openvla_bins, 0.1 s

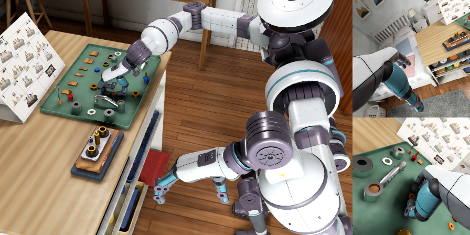R -286 -105 1667, -7 73 68, -100 -7 -2, 14, tips 24 34 133, 26 82 135, 9 54 93. L 39 176 837, -7 72 69, 100 9 1, 119, tips 21 14 152, 30 -130 154, 6 -130 154. Camera 1927, 6 -73 -68

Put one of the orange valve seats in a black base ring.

128 128 127 128 128 128 17 128 130 128 128 126 128 128 128 128 128 128 128 128 128 128 255 128 128 128 128 128 128 128 128 128
